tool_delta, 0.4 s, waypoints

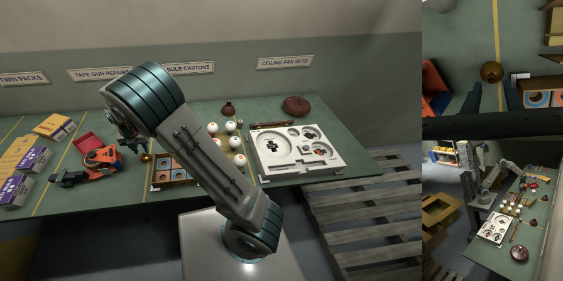R -313 596 412, -1 100 0, 99 1 14, 35. Base. Camera 668, 0 79 62, 100 0 0

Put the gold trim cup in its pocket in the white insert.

R504499534500500500494
